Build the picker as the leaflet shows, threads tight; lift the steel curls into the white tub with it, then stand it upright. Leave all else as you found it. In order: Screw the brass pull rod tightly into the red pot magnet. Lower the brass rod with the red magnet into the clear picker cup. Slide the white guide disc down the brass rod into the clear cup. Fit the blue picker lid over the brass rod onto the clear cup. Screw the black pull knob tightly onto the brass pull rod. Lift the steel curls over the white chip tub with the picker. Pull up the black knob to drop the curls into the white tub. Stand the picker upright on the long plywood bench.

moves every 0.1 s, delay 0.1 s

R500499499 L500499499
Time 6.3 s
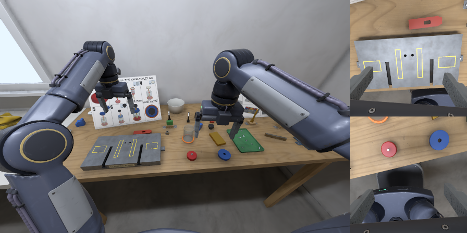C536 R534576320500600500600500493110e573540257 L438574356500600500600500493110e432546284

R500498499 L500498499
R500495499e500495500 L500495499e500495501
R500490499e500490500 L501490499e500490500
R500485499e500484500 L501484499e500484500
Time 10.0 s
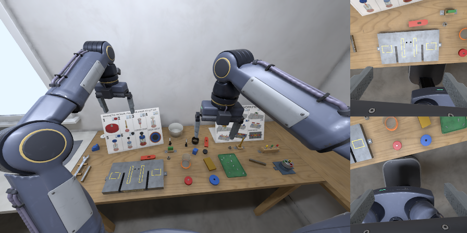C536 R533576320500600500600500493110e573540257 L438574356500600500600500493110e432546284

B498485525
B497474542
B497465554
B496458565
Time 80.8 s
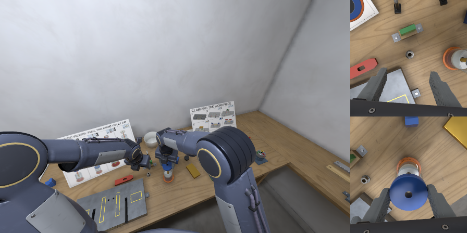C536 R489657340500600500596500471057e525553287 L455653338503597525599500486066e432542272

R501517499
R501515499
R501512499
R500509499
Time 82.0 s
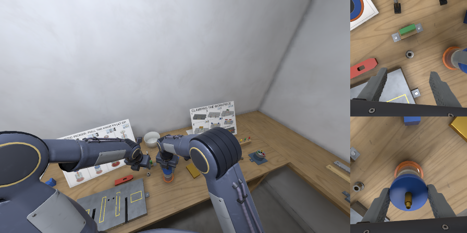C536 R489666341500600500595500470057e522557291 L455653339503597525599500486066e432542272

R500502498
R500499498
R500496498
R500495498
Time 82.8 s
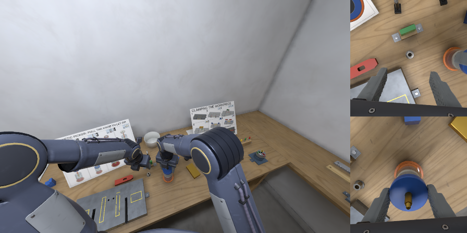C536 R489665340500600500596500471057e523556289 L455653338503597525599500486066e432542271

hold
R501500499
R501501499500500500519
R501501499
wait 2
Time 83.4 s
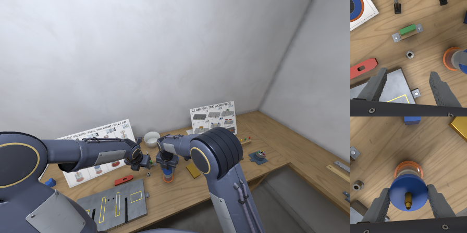C536 R489666340500600500596500471057e522557290 L455653338503597525599500486066e432542271

hold
hold
R501498499
R501486499
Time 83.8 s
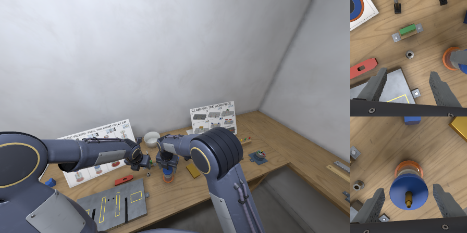C536 R489665340500600500596500471076e523557290 L455653338503597525599500486066e432542272

R502471499
R508461497
R518458495 L503499500
R534466492 L512498505499496500500
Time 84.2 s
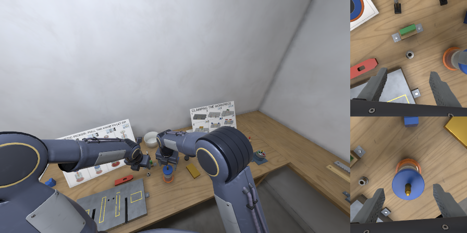C536 R491653340500600500596500471076e529550284 L455653338503597525599500486066e432542272

R547476490 L524497511498492500500
R555483489 L536497518496487500500
R555484488 L544498523495484500500
R553485488 L548501524495482500500
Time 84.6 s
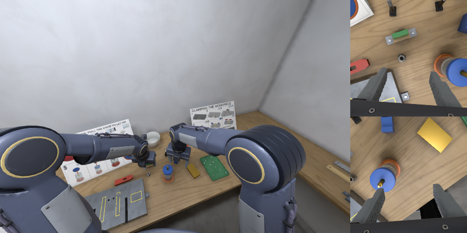C536 R510644336500600500596500471076e544543276 L466652344500598521600500500066e442543281

R551485488 L550505525495481499497
R547486489 L551509526495481499500
R540488491 L551512526495482498500
R530491493 L549514525495482498500
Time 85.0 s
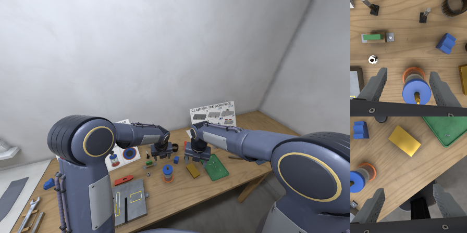C536 R529638332499600500596501471076e557540268 L486655355496599513596501526063e459550296

R521494495 L547516524495482497500
R511496497 L546519523496483497500
L544520523496484497497
L540520520497486497500
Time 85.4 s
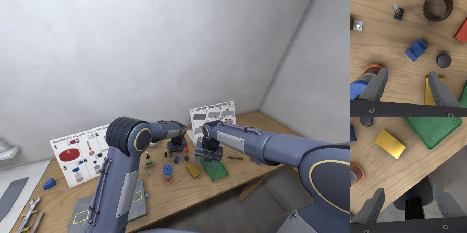C536 R537636330500600500596500471076e560540265 L506663365497600505587501550060e475563307

R499500499 L533518517498488497500
L525514513499491498500
L518510510499493498500
L510505505
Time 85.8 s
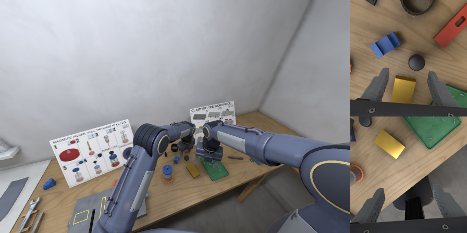C536 R537636330500600500596500471076e560540265 L519670372499600501578500563060e483574313

hold
hold
L499498499500500500500
L499499500
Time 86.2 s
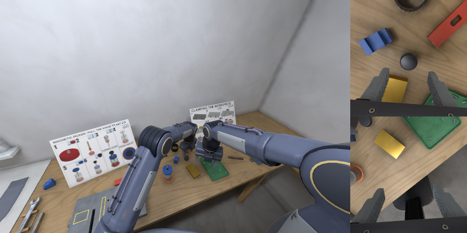C536 R537636330500600500596500471076e560540265 L521671373500600500576500564060e483575314

hold
hold
hold
R498499499 L498499499
hold
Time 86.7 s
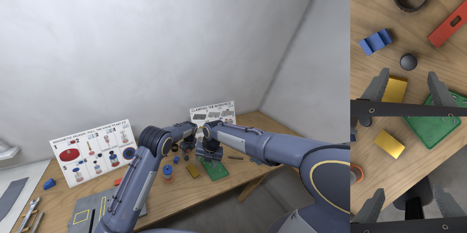C536 R537636330500600500596500471076e560540265 L520671373500600500576500565060e483575314

R498499499 L498499499
hold
hold
hold
L499510500
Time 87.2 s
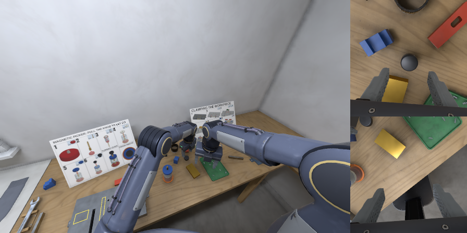C536 R537636330500600500596500471076e560540265 L520671373500600500576500565060e483575314

L499522500
L499529500
L500528500
L500523499500500499500
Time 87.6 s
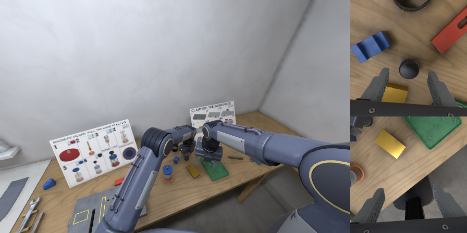C536 R537636330500600500596500471076e560540265 L520681373500600500576500565060e485581316

L499517499
L499508499
hold
hold
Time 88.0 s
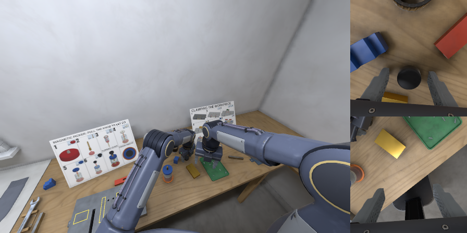C536 R537636330500600500596500471076e560540265 L520685373500600500576500565060e485583318

L499499499500500500460
L499499499500500500460
L499499499500500500460
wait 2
L500499499500500500460
